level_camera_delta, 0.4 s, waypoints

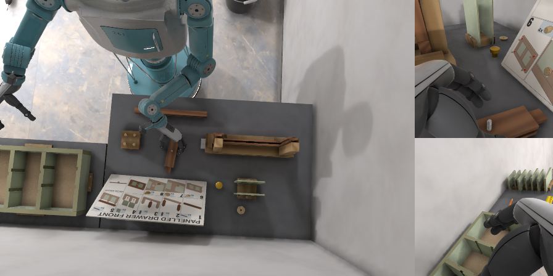R -628 1079 184, 25 55 -80, -97 13 -21, 96, tips 15 -12 123, 21 106 124, 4 106 125. L -147 1412 119, -13 77 -63, -98 0 19, 52, tips 16 -13 125, 24 -80 126, 7 -80 125. Base. Camera 2244, 0 99 12, 100 0 0

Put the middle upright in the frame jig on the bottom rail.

R500500500 L501535499500500500499t500500500i500500500m500500500 B500500500
